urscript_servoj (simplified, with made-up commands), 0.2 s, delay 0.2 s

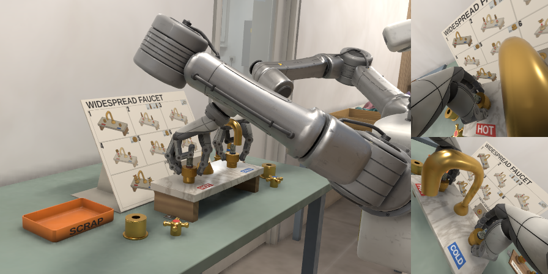R joints 104 66 -87 114 -96 56 -131, 556 -98 109, -1 0 -100, 89 45 -1, 36, tips 14 25 134, 26 77 136, 7 78 135, -11 43 65. L joints 112 53 -91 111 -101 88 -73, 558 104 110, 0 0 -100, -89 -45 0, 36, tips 14 -24 134, 26 -75 136, 7 -76 135, -11 -44 65. Torso joints 555. Base. Camera -112 996 428, 56 -80 -21, -81 -58 5
right: servoj([1.8181, 1.1606, -1.5202, 1.9842, -1.6715, 0.9761, -2.2867])
right: rq_move(166)
right: set_thumb([0.014, 0.025, 0.134])
right: set_index([0.026, 0.077, 0.136])
right: set_middle([0.007, 0.078, 0.135])
right: set_ring([-0.011, 0.043, 0.065])
left: servoj([1.9546, 0.9310, -1.5836, 1.9441, -1.7635, 1.5330, -1.2741])
left: rq_move(167)
left: set_thumb([0.014, -0.024, 0.134])
left: set_index([0.026, -0.075, 0.136])
left: set_middle([0.007, -0.076, 0.135])
left: set_ring([-0.011, -0.044, 0.065])
set_torso([0.555])
set_base([0.000, 0.000, 0.0000])

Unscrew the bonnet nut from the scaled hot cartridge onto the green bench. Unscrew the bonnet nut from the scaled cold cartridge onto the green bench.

right: servoj([1.9818, 0.9180, -1.6120, 1.9379, -1.7472, 1.4969, -1.2858])
right: rq_move(168)
right: set_thumb([0.014, 0.027, 0.134])
right: set_index([0.025, 0.074, 0.136])
right: set_middle([0.007, 0.077, 0.135])
right: set_ring([-0.011, 0.043, 0.071])
left: servoj([1.7981, 1.1763, -1.4938, 1.9949, -1.6980, 1.0005, -2.2611])
left: rq_move(168)
left: set_thumb([0.015, -0.027, 0.134])
left: set_index([0.026, -0.073, 0.136])
left: set_middle([0.007, -0.078, 0.135])
left: set_ring([-0.011, -0.044, 0.071])
set_base([0.000, 0.000, -0.0004])
